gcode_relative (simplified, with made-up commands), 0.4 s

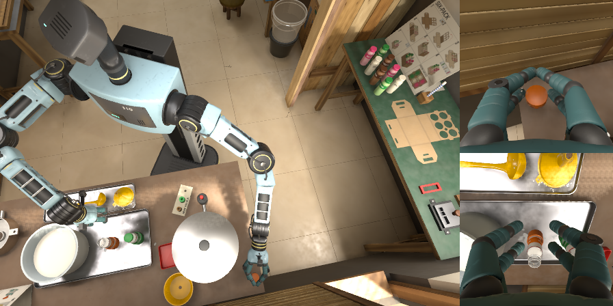R 476 -74 155, 0 0 -100, -48 88 0, 36, tips 19 -26 131, 19 26 131, -19 26 131, -19 -27 131. L 506 607 64, 89 19 -42, 21 -98 0, 0, tips 19 7 131, 19 -7 132, -19 -24 131, -19 26 131. Base. Camera 425 467 1192, -34 -10 -93, -30 95 0

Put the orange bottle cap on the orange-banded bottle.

T2 G91 G1 X-91.5 Y-33.4 Z23.7 A0.1 B0.0 C-1.4 S0.0
T2 M100 (thumb) 0.0 0.4 -1.2
T2 M100 (index) 0.0 3.7 -2.2
T2 M100 (middle) 0.0 7.4 -0.7
T2 M100 (ring) 0.0 -6.8 -1.7
